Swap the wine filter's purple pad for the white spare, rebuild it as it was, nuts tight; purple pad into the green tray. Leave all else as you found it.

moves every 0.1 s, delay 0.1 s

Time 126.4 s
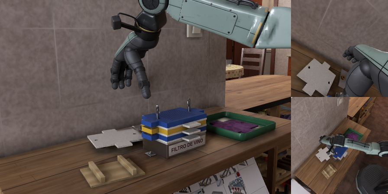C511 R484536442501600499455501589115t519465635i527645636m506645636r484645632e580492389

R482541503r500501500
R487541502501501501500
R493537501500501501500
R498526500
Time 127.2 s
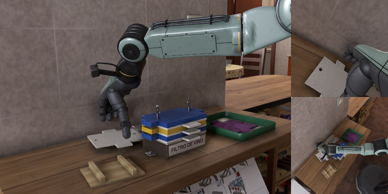C511 R476558444500600500458500591115t520466636i527645636m506646636r484647632e573487391

R501505499500501500500
R501510499
R500513499
R500513500
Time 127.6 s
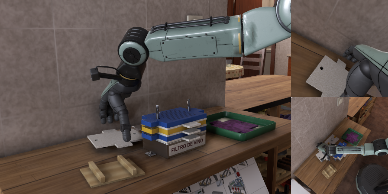C511 R476561443500600500459500591115t520466636i527645636m506646636r484647632e573486391

R500512500
R500508500
R500503500
hold
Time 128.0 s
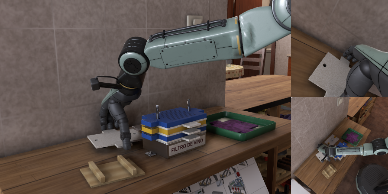C511 R476566443500600500459500591115t520466636i527645636m506646636r484647632e571485391

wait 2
Rt500502501i500498502m500498502r500498502
Rt500506502i500495504m500495504r500494504
Rt500509505i500495504r500494504
R501500500t500504502i500494504m500495504r500494504
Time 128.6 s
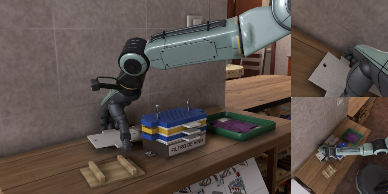C511 R476566443500600500459500591115t520469637i527643637m506644638r484644634e571485391

Rt500504503i500495504m500495504r500495504
Rt500499499i500499500m500498501r500496503
Rt500509504i500494502m500498500r500496503
R500501500t501522507i500487504m500494500
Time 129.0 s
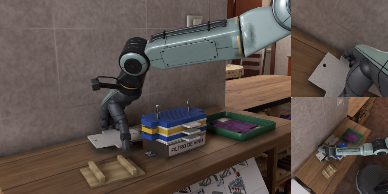C511 R476566443500600500459500591115t520473639i527639641m506639642r484637639e571485391

R500499500t501533509i499482506m500491501
R500492500t501530508
R500484500t501530507i499481507m500489503r500498501
R500477500t501528507
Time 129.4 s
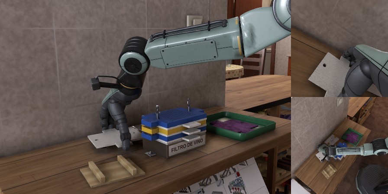C511 R476564443500600500459500591115t519477641i527638640m506639641r484635641e572485391

R500473500t501527506i500482506
R500471500t500524506i500483506
R500471500t500523506i500484505m500490502
R501471500t500521506i500486505m500491502
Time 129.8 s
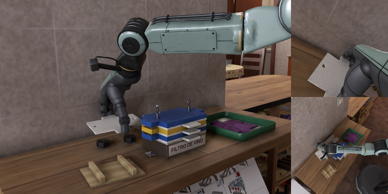C511 R476553443500600500459500591115t520476641i527638641m506638642r484633641e574488390

R503470500t500520505i500487504m500492502
R512470499500498500500t500518505i499488504
R522470497500497500500t499517505
R531474495500495500500t499516504i500488504m500492502
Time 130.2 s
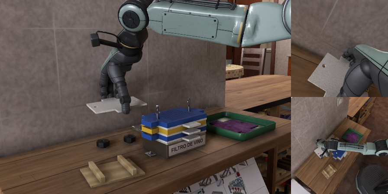C511 R478540443500600500458500591115t520477641i527638641m506638642r484633641e577490390

R537478494500494499500t499515504i500489504
R542488493500493499500
R546498493500492499500
R547507493499492499500
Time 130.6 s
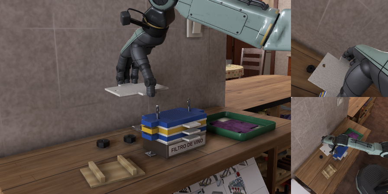C511 R494530440499600501450499587115t520477641i527638641m506638642r484633641e590499386

R545512493499493499500
R537514495500494499500
R525512496500496499500
R512508498499498499500
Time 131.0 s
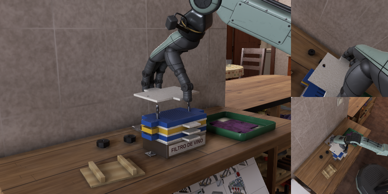C511 R513534436499600501441499581115t520477641i527638641m506638642r484633641e608507381

R504504499
R500501500
hold
hold
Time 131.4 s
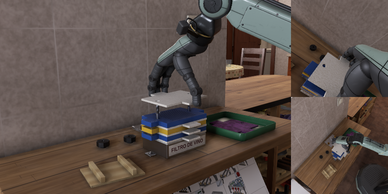C511 R516536436500600500439500580115t520477641i527638641m506638642r484633641e612508380

R500502500
R499506501
R499509501
R500510500
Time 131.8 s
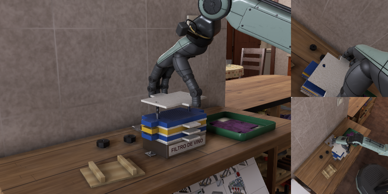C511 R516538436500600500439500580115t520477641i527638641m506638642r484633641e612508380

R501513500
R500518500
R500519500
R500514500
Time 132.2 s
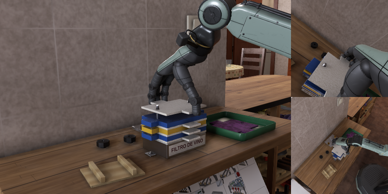C511 R516544436500600500439501579115t520477641i527638641m506638642r484633641e613508380

R501509500
R500504500
hold
hold
Rt501510504i500493503m500494502
